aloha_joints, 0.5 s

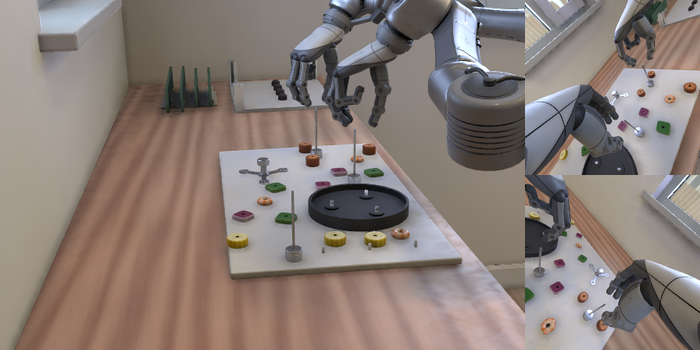R joints 43 81 -28 121 78 -70 27, 608 -361 141, 0 0 -100, 92 39 -1, 32, tips 15 27 134, 26 75 135, 7 75 135, -11 44 72. L joints 82 19 -60 111 52 -94 71, 559 -159 146, -1 1 -100, -88 48 1, 32, tips 15 -26 134, 25 -75 135, 7 -75 135, -11 -44 72. Torso joints 624. Base. Camera 824 1085 473, -7 -94 -32, -100 8 -3
[1.426, 0.330, -1.045, 1.942, 0.906, -1.646, 1.240, 0.31, 0.015, -0.026, 0.134, 0.025, -0.075, 0.135, 0.007, -0.075, 0.135, -0.011, -0.044, 0.072, 0.757, 1.408, -0.489, 2.112, 1.357, -1.214, 0.479, 0.31, 0.015, 0.027, 0.134, 0.026, 0.075, 0.135, 0.007, 0.075, 0.135, -0.011, 0.044, 0.072, 0.624, 0.000, 0.000, 0.000]

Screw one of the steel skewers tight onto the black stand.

[1.438, 0.278, -1.063, 1.876, 0.883, -1.609, 1.220, 0.31, 0.014, -0.026, 0.134, 0.026, -0.074, 0.136, 0.007, -0.075, 0.135, -0.011, -0.043, 0.072, 0.756, 1.408, -0.488, 2.113, 1.358, -1.214, 0.479, 0.31, 0.014, 0.026, 0.134, 0.026, 0.075, 0.135, 0.007, 0.075, 0.135, -0.011, 0.044, 0.072, 0.624, 0.000, 0.000, 0.000]
